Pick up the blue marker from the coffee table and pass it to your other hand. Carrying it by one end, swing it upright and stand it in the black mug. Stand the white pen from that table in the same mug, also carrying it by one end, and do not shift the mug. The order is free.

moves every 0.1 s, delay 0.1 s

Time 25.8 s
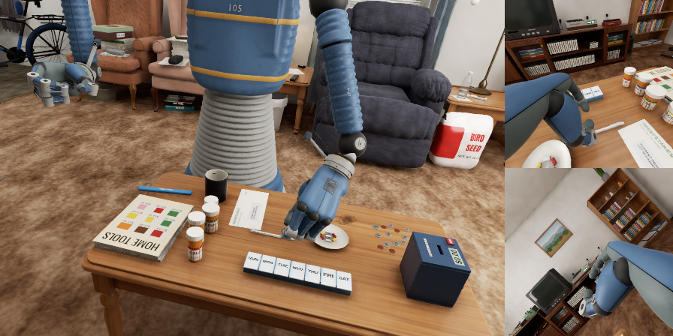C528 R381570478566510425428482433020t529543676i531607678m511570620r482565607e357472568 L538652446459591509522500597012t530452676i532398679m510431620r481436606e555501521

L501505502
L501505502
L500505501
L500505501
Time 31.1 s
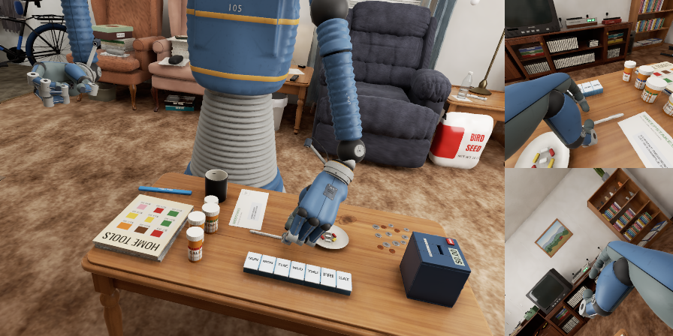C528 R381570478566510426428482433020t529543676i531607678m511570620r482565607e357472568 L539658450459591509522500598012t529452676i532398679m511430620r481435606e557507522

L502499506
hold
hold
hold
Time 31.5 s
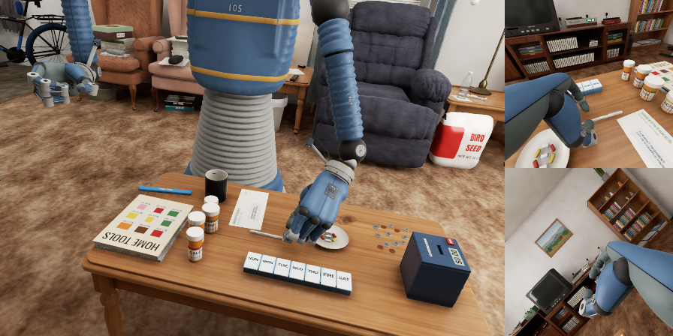C528 R381570478566510425428482433020t529543676i531607678m511570620r482565607e357472568 L540658451458590509522500597013t529452676i532398679m511430620r481435606e557506522

L501499501
L501500502
L502502502
L502502502
L502502502
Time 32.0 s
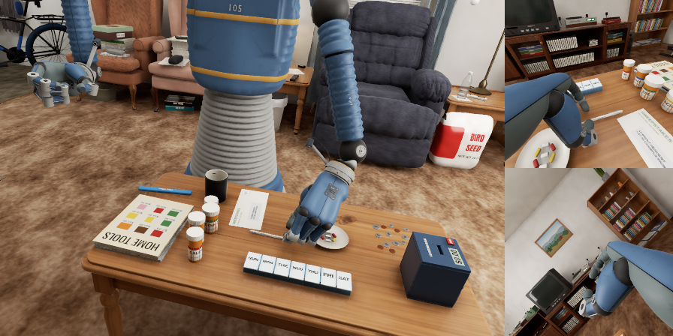C528 R381570478566510425428482433020t529543676i531607678m511570620r482565607e357472568 L540659451458590510523500597013t529452676i532398679m511430620r481435606e558507523

L502502503
L502503503
L501504503
L501505502
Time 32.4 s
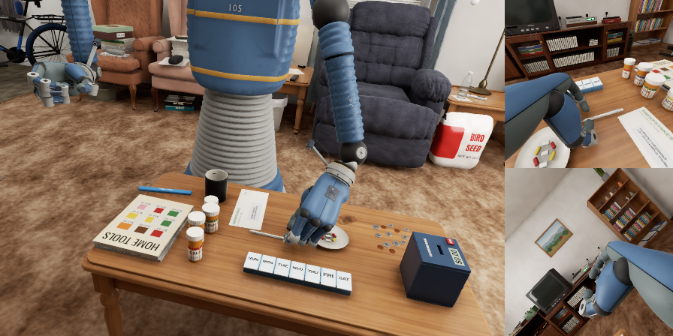C528 R381570478566510426428482433020t529543676i531607678m511570620r482565607e357472568 L541660452458590510523500597013t529452676i532398679m511430620r481435606e558508523

L500505501
L500505500
L500505501
L500505502
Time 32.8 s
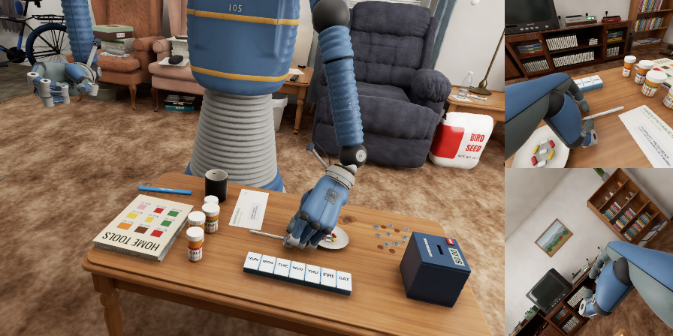C528 R381570478566510426428482433020t529543676i531607678m511570620r482565607e357472568 L541663452458590510523500597013t529452676i532398679m511430620r481435606e559511524

L500504501
L500503501
L500503501
L500504501
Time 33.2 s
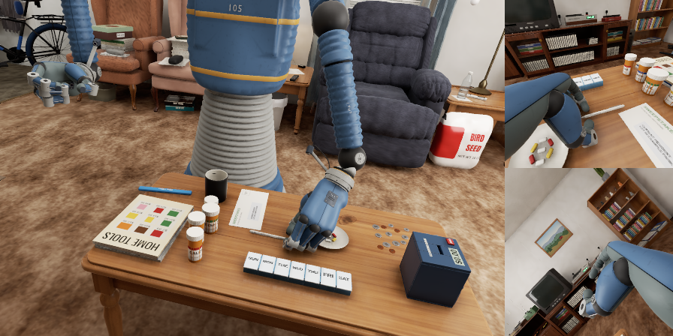C528 R381570478566510426428482433020t529543676i531607678m511570620r482565607e357472568 L541665452458590510523500597012t529452676i532398678m511430620r481435606e559514525

L500498501t500499500
L500497502
Lt499499501
Li499500500
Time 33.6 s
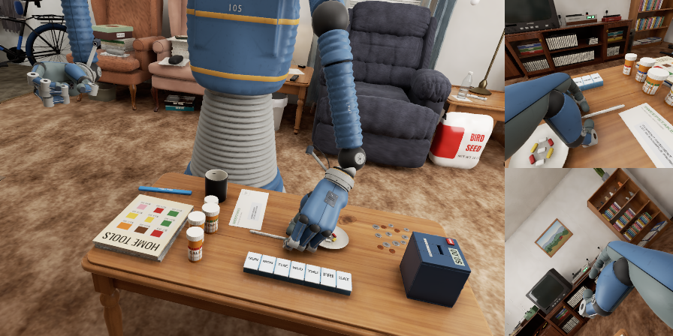C528 R381570478566510426428482433020t529543676i531607678m511570620r482565607e357472568 L541665452458590510523500597012t530452676i532398678m511430620r481435606e559514525

hold
Lt500501500
Lt500496500i500505500
hold
Lt500496500i501505500
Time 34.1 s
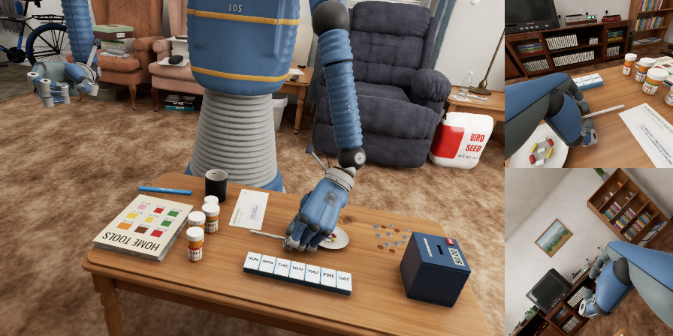C528 R381570478566510425428482433020t529543676i531607678m511570620r482565607e357472568 L541665452458590510523500597009t529450676i532400679m511430620r481435606e559514525

Lt500497500i501505500
Li501505500
Lt500497500i500505500
Lt500497500i500505500
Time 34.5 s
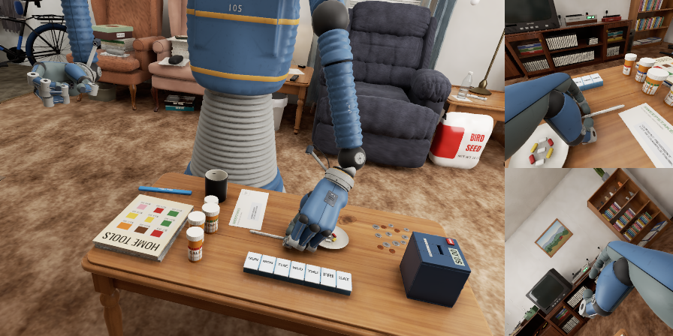C528 R381570478566510425428482433020t529543676i531607678m511570620r482565607e357472568 L541665452458590510523500597002t529446676i533406679m511430620r481435606e559514525

Lt500496500i500505500
Lt500496500i501505500
Lt500496500i501505500
Lt500496500
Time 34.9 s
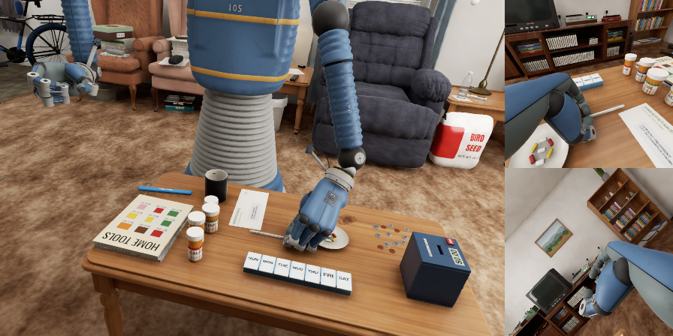C528 R381570478566510425428482433020t529543676i531607678m511570620r482565607e357472568 L541665452458590510523500597000t530441676i533412679m511430620r481435606e559514525

Lt500496500
Lt500500499
Lt500497498i500504498m500500499r500500499
Lt501494497i501508496m500501495r500500495
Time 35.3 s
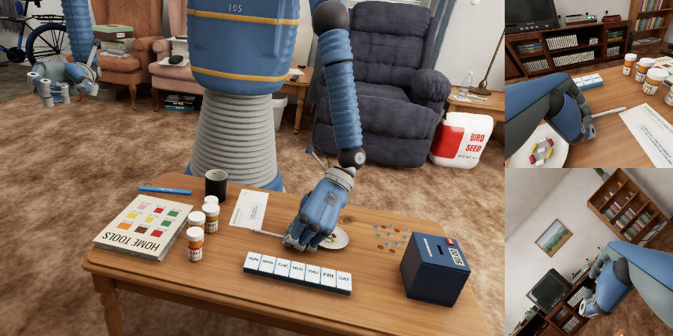C528 R381570478566510425428482433020t529543676i531607678m511570620r482565607e357472568 L541665452458590510523500597000t530439676i534414679m511430620r481435606e559513525

hold
Lt501496498i501505497m500501495r500500495
Lm500500495r500500495
L500496501m500500495r500499495
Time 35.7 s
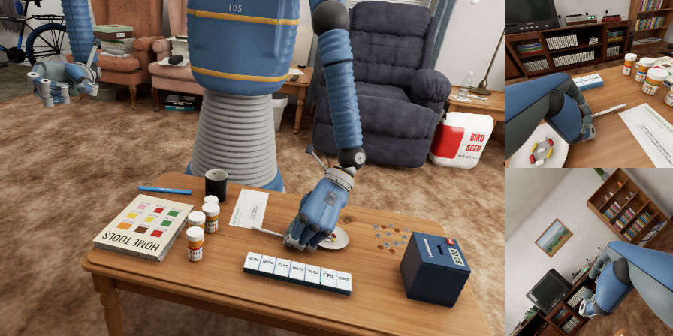C528 R381570478566510425428482433020t529543676i531607678m511570620r482565607e357472568 L541665452458590510523500597000t530439676i534415679m511431614r481435600e559514525

L500492501m500500495r500499496
L500486501m500500495r500499496
L500480501m500500495r500499496
L498473502499501498500t501495498m500500495r500499496
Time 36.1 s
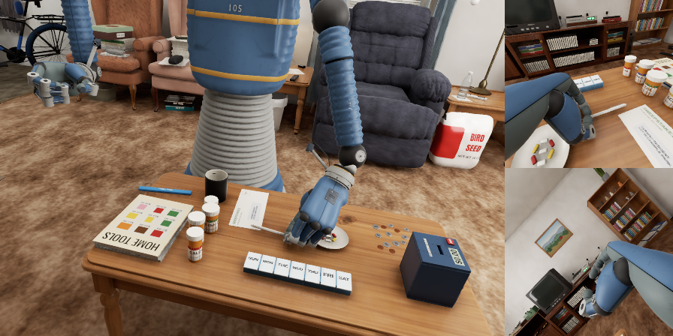C528 R381570478566510426428482433020t529543676i531607678m511570620r482565607e357472568 L541662452458590509522500597000t530440676i534415678m511431607r481434594e559511524

L496465504498502496500t501494497i501506497m500499496r500498497
L490456507496504493500t501493497m500498497r500498498
L486448510494506489500t501492496i501508496m500498498
L481444513492508486500t501491496e451440498
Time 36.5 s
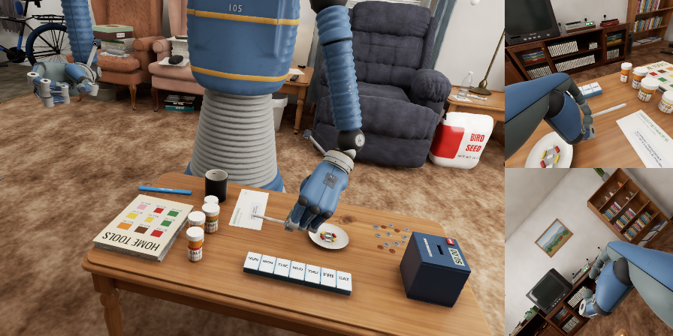C528 R381570478566510426428482433020t529543676i531607678m511570620r482565607e357472568 L540650453464593505524504597000t530439676i534415679m511429602r481432591e554498520

L479444515491509484500t501490496i502509495e443442504
L476448518491509484500e436450512
L475453519491509484500e434459518
L471456522491509484500e438462522
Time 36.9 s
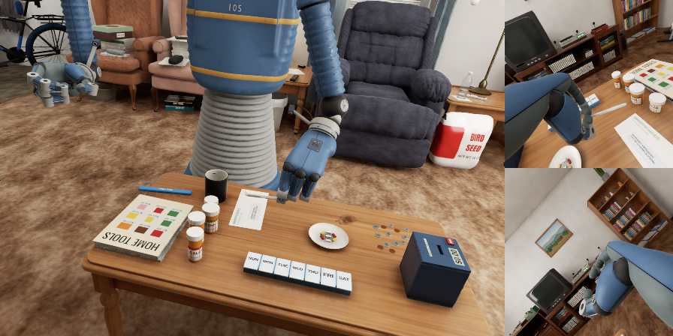C528 R381570478566510426428482433020t529543676i531607678m511570620r482565607e357472568 L534631457483598495534511593000t529439676i534415679m511428601r481431590e534475522

L468460525491509483500e450459523
L464462528490509483500e461456523
L462465530490509483500e466459524
L460468531491509484500e464466527
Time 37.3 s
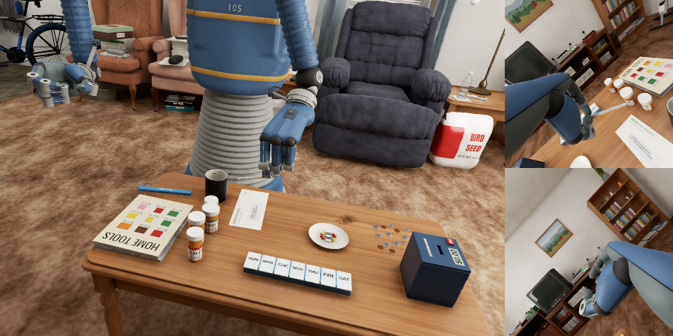C528 R381570478566510426428482433020t529543676i531607678m511570620r482565607e357472568 L524617465502598481545516588000t529439676i534415679m511428601r481431590e513459531

L460472531491509484500e462473530
L460477531491509484500e470477526
L460484532490509483500e484482517
L461488532490509484500e495487508
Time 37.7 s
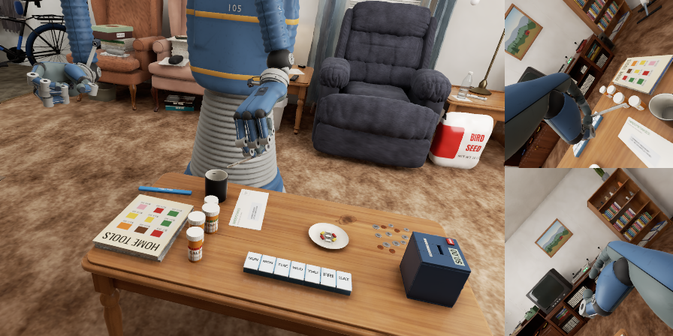C528 R381570478566510426428482433020t529543676i531607678m511570620r482565607e358472568 L511607475520592467557516580000t529439676i534415679m511428601r481431590e499448542

L461493531490509484500e500494502
L463494529490509484500e501502499
L465497528490509484500e501509496
L469499526489509484500e501517493
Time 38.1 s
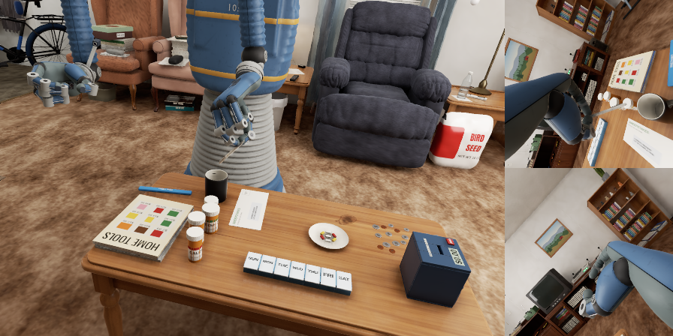C528 R381570478566510426428482433020t529543676i531607678m511570620r482565607e358472568 L498603485534581452568514572000t529439676i534415679m511428601r481431590e496444546

L473501523489509484500e501524491
L478503519489508484500e501529490
L482505516490508485500e500532491
L485505514490507486500e502533490
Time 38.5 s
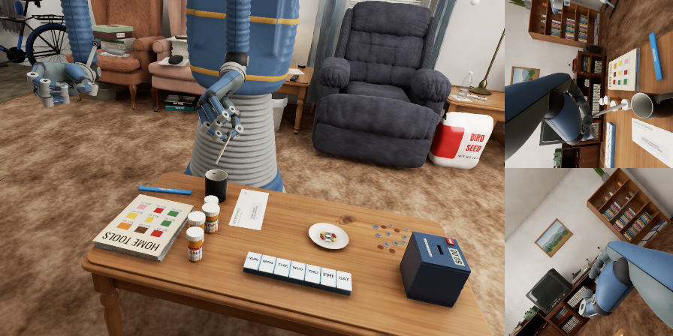C528 R381570478566510425428482433020t529543676i531607678m511570620r482565607e358472568 L489603492544565438577508563000t529439676i534415679m511428601r481431590e494450545

L488504513491507488500t501492496i501507496e500531493
L490503510493506490500t501491496i501508496e501527494
L492502508494505492500t502491495i502509495e500521496
L495501506496503494500t501494497i501506497r500499499e502517496
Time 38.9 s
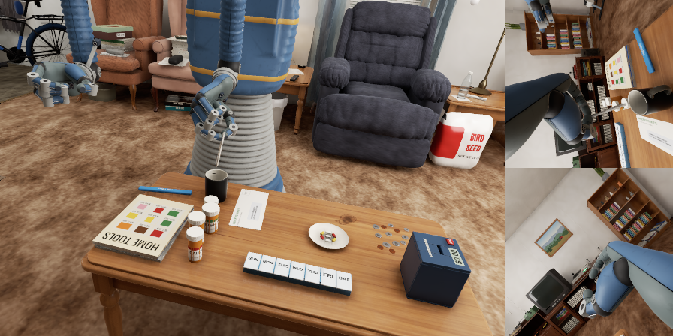C528 R381570478566510425428482433020t529543676i531607678m511570620r482565607e358472568 L485604496547551429583502556000t529439676i534415679m511428601r481431590e494461543

Lt501496498i500503498
hold
L501499501
Li501504498
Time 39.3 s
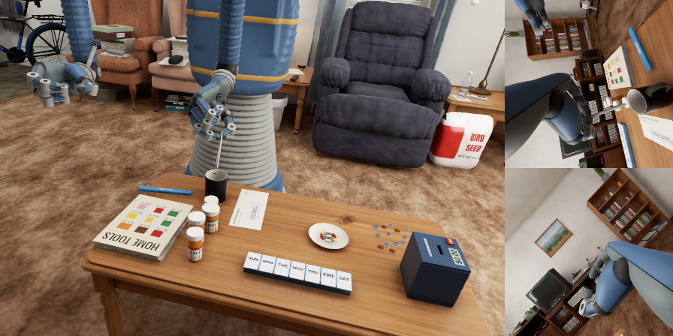C528 R381570478566510425428482433020t529543676i531607678m511570620r482565607e358472568 L484604496548547426584500555000t530439676i534415678m511428601r481430590e494465542

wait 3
L501499500
hold
hold
L501499500
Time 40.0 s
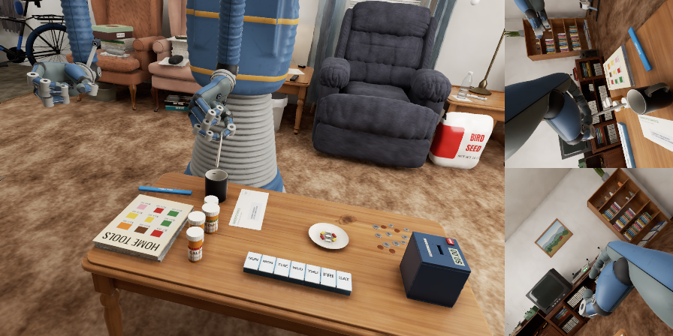C528 R381570478566510425428482433020t529543676i531607678m511570620r482565607e358472568 L484604496548548426584500555000t530439676i534415679m511428601r481430590e494465542

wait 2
L500511501e514519488
L500525501e526536479
Re501506499 L502539501e535555475
L503544500t501494497i501505497r500501500e537562478
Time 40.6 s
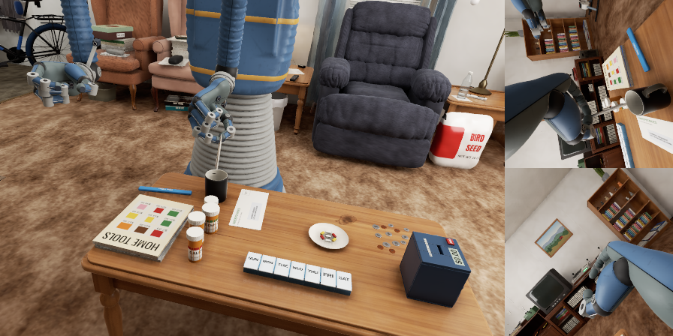C528 R381570478566510425428482434020t529543676i531607678m511570620r482565607e358472568 L483608496548548427583500555000t530439676i534415679m511428601r481430590e498470538

L503543500t501493497i501506497e540562481
L502540501500502501500t501492496i501507496e540558485
L502533501t501491496i501508496e534548490
L502527500500502501500i502509495e522536496
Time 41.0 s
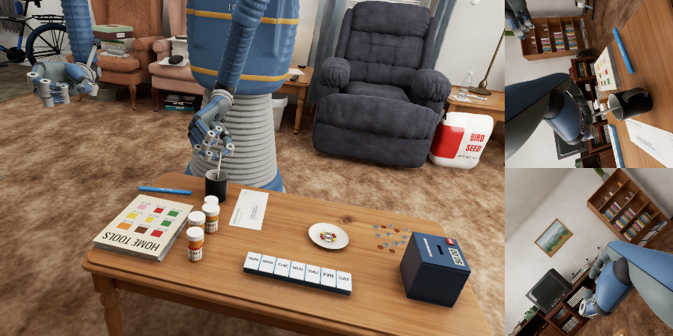C528 R381570478566510425428482434020t529543676i531607678m511570620r482565607e358472568 L484623496549547427583500556000t530439676i534415678m511428601r481431590e510491532

L502519500e511524500
L501513500
L500507501
hold
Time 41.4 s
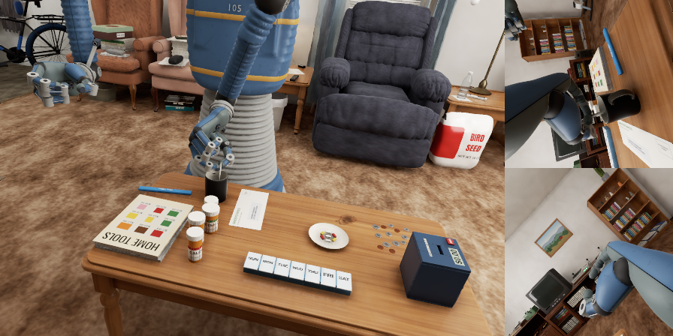C528 R381570478566510425428482433020t529543676i531607678m511570620r482565607e358472568 L484632496548547426584500555000t530439676i534415678m511428601r481431590e516501531

L501500501t501494497i500506497
Lt501496498i500503499
hold
Lt501497499
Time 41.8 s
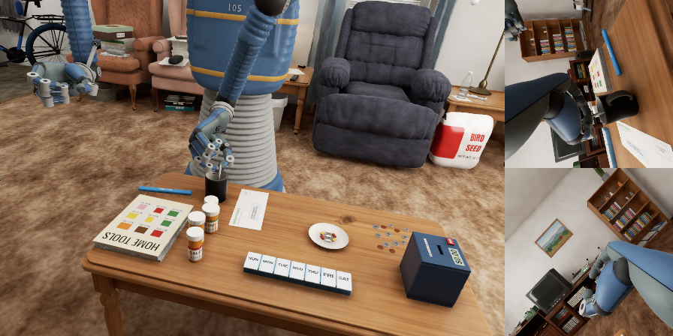C528 R381570478566510426428482433020t529543676i531607678m511570620r482565607e358472568 L484633496548547426584500554000t529439676i534415678m511428601r481431590e516501531

Lt500499499i500501499
Lt500501500i500499500
Lt500502500i500498500
Lt500503500i499496500
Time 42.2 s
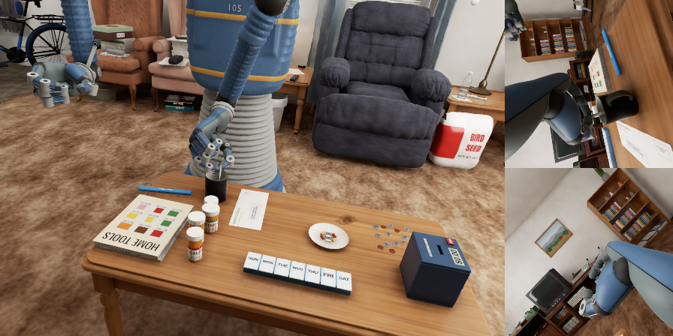C528 R381570478566510426428482433020t529543676i531607678m511570620r482565607e358472568 L484633496548547426584500554000t530440676i534415679m511428601r481431590e516501531

Lt500506500i499492500m500501503r500501503
Lt500513501i498485500m500501509r500502508
Lt500509500m500503512r500504510
Li499493500m500501511r500503510
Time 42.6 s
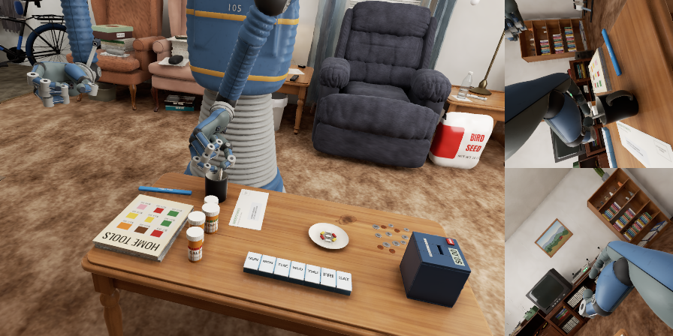C528 R381570478566510425428482433020t529543676i531607678m511570620r482565607e358472568 L484633496548547426584500554004t529447676i532405679m511429605r481433593e516501531

Lm500500508r500501508
Lm500499505r500500505
Lm500499503r500500503
Lm500499502
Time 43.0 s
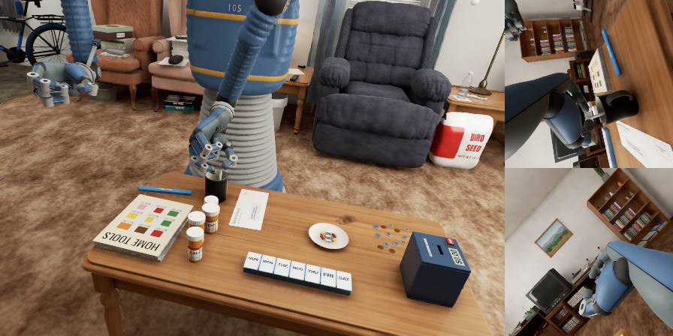C528 R381570478566510425428482433020t529543676i531607678m511570620r482565607e358472568 L484633496548547426584500554012t529452676i531398679m511431617r481435605e516501531

Lr500500501
R502499502 L500497502
R505507505502498503500 L497490507
R510517509505495506500 L492480514501500501500
R516529514507492510500 L488467519501500503500
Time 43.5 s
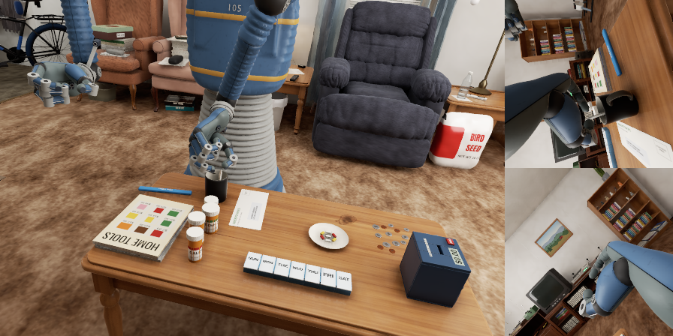C528 R382571478566511426428482433020t529543676i531607678m511570620r482565607e358472568 L484632497548547426584500554012t529452676i531398679m511430619r481436606e516501531

R520537518509491513500 L487457521502499505500e501470494
R523543520510490515500 L491450518504498508500e512461489
R524544520511489515500 L497449512506497511500
R525545520511488515500 L506458503507497515500
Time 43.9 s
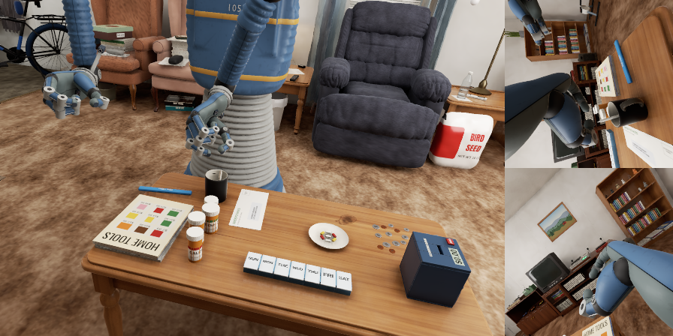C528 R388584484571528435438480424020t529543676i531607678m511570620r482565607e363474565 L479619504545552428584503554012t529452676i531398679m511430619r481436606e516490529

R525546521512489516500 L513472497508497517500
R525547521512489516500 L519483492508497518500
R525546521512489516500 L520488491508497519500
R525546520512489516500e535511485 L520490490508497519500e560487487
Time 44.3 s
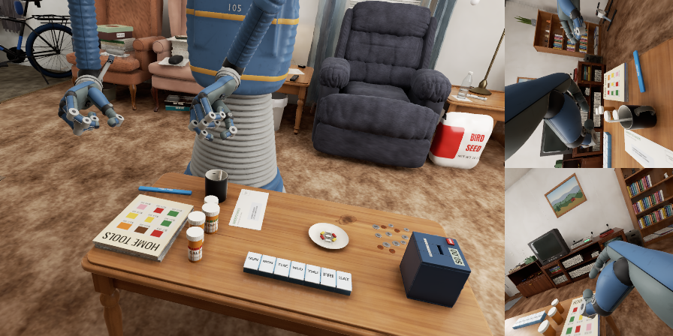C528 R397603492572549451454481413020t529543676i531607678m511570620r482565607e371477560 L482609504535567435581514557012t529452676i531398679m511430619r481436606e530477523

R526546521511489516500e539512485 L521491490509497519500
R526546520511489516500e540513486 L521492490509497518500
R526547519511489516500 L522492491509497519500
R525549517511489516500 L521492491508498519500
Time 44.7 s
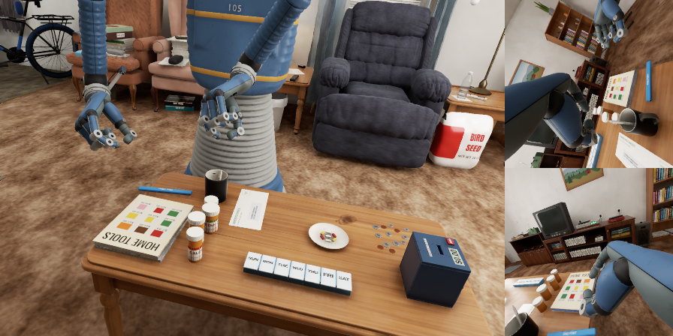C528 R406621500567567469470486406020t529543676i531607678m511570620r482565607e383481555 L488607501520581444574525562012t529452676i531398679m511430619r481436606e551472519

R524551516510490515500 L521492491508498519500
R520550511508492513500 L520493491508498517500
R514549506507494510500 L519495493508498516500
R510543502505496508500 L516495494507498514500
